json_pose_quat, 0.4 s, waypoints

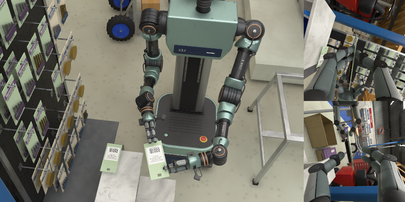R 557 -161 447, 95 29 -10, 13 -11 98, 40, tips 0 -32 145, 12 25 147, -12 25 146. L 662 -87 420, 32 -94 -15, 29 -5 96, 0, tips 0 7 145, 12 -5 146, -12 -7 146. Camera 1422 -76 1741, -65 -7 -76, -13 99 2
{"right": {"position": [0.557, -0.161, 0.447], "rotation": [0.361, 0.484, 0.560, 0.567], "gripper": 0.040, "thumb": [0.000, -0.032, 0.145], "index": [0.012, 0.025, 0.147], "middle": [-0.012, 0.025, 0.146]}, "left": {"position": [0.662, -0.087, 0.420], "rotation": [0.653, 0.724, 0.221, 0.021], "gripper": 0.000, "thumb": [0.000, 0.007, 0.145], "index": [0.012, -0.005, 0.146], "middle": [-0.012, -0.007, 0.146]}}

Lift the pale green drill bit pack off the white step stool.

{"right": {"position": [0.554, -0.161, 0.447], "gripper": 0.035, "thumb": [0.000, -0.027, 0.146], "middle": [-0.012, 0.026, 0.147]}, "left": {"rotation": [0.654, 0.723, 0.221, 0.020], "thumb": [0.000, -0.011, 0.134], "index": [0.012, 0.011, 0.138], "middle": [-0.012, 0.009, 0.139]}}
